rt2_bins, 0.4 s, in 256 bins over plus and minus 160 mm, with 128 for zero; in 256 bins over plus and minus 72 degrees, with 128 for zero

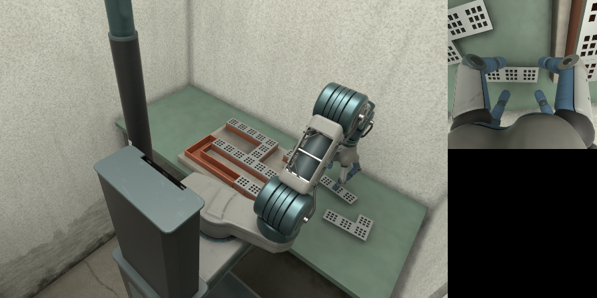R 517 -156 74, -1 1 -100, 79 61 0, 88, tips 0 -54 157, 53 0 157, 0 53 157, -53 0 157. Base. Camera -361 -329 857, 59 47 -66, 66 -75 6

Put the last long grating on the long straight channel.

0 136 107 107 128 128 127 115 128 128 128 128 128 128 128 128 128 128 128 128 128 128 128
